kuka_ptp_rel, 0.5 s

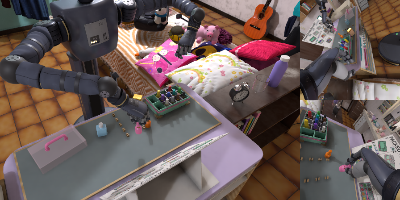R joints 100 44 -105 91 101 -45 -7, 604 -144 141, 0 0 -100, 64 77 0, 7, tips 15 34 124, 24 54 125, 7 58 125, -10 41 60, -21 40 55. L joints 69 89 -66 112 121 -71 -57, 401 349 161, 0 1 -100, -26 97 1, 24, tips 15 -27 124, 24 -66 125, 6 -66 125, -10 -40 66, -21 -39 60. Torso joints 682. Base. Camera 1075 -532 831, -53 51 -68, 67 74 3

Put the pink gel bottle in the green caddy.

R: PTP_REL {A1 4.35, A2 -9.69, A3 -0.61, A4 5.70, A5 -8.83, A6 0.24, A7 20.29}
R: GRIP(0.0)
R: SET_ring({ring_x -0.4, ring_y 1.1, ring_z -2.0})
R: SET_little({little_x -0.1, little_y 0.0, little_z -1.0})
L: PTP_REL {A1 -0.17, A2 0.05, A3 -0.15, A4 0.16, A5 -0.12, A6 0.32, A7 -0.07}
L: GRIP(23.9)
SET_torso({t1 2.1})
